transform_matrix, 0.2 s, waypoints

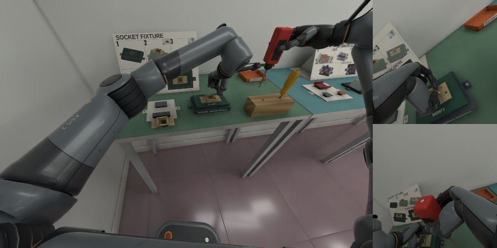R 662 -285 271, -8 90 -44, 100 7 -3, 36, tips 18 19 124, 26 71 125, 6 71 124, -15 71 121. L 653 -105 77, 0 -1 -100, -95 -31 0, 0, tips 17 -35 108, 25 -54 110, 6 -44 69, -13 -41 61. Base. Camera 131 4 403, 69 5 -73, 7 -100 0
right matrix: -0.001 0.997 -0.075 0.662 0.440 0.068 0.896 -0.285 0.898 -0.032 -0.438 0.271; gripper: 0.036; thumb: 0.018 0.019 0.124; index: 0.026 0.071 0.125; middle: 0.006 0.071 0.124; ring: -0.015 0.071 0.121
left matrix: 0.306 -0.952 -0.001 0.653 -0.952 -0.306 -0.007 -0.105 0.007 0.003 -1.000 0.077; gripper: 0.000; thumb: 0.017 -0.035 0.108; index: 0.025 -0.054 0.110; middle: 0.006 -0.044 0.069; ring: -0.013 -0.041 0.061
base: 0.000 0.000 0.000

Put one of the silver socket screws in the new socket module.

right matrix: -0.002 0.997 -0.076 0.661 0.440 0.069 0.895 -0.284 0.898 -0.032 -0.439 0.273; gripper: 0.021; thumb: 0.022 0.054 0.113; index: 0.024 0.051 0.119; middle: 0.006 0.059 0.119; ring: -0.015 0.066 0.120
left matrix: 0.298 -0.955 -0.001 0.659 -0.955 -0.298 -0.007 -0.112 0.006 0.003 -1.000 0.066; thumb: 0.018 -0.039 0.106; index: 0.025 -0.051 0.107; middle: 0.006 -0.044 0.068
